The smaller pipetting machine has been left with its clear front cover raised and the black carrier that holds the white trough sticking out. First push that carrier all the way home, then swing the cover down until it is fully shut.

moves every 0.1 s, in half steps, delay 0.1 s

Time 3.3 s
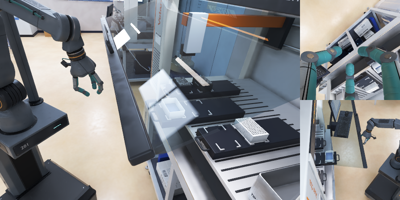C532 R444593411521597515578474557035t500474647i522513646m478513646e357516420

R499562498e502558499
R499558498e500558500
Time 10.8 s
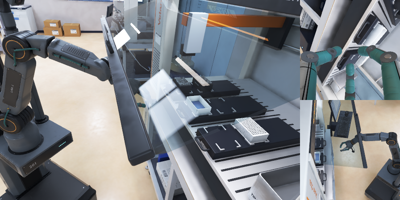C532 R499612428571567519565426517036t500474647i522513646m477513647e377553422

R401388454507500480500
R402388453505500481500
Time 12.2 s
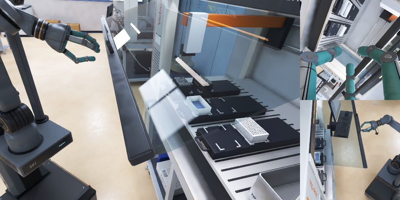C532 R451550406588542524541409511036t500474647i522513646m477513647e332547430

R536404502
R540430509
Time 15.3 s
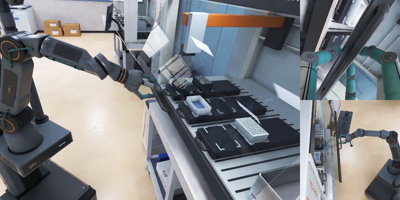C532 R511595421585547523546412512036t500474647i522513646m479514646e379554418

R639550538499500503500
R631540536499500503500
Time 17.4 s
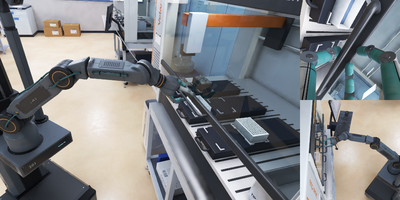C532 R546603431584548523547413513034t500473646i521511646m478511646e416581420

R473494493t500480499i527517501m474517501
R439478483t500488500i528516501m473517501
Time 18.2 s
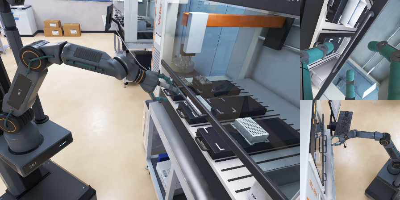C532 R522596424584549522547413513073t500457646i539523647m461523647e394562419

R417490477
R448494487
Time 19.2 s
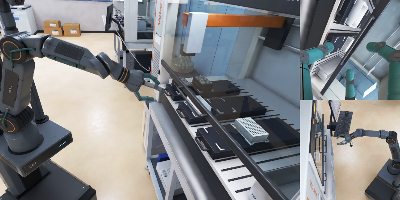C532 R509595421584550522548413513070t500457646i537522647m462522647e379555418

hold
hold
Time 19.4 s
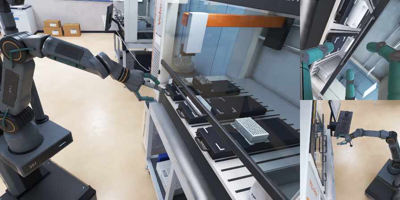C532 R509595421584550522548413513070t500457646i537522647m462522647e379555418

done
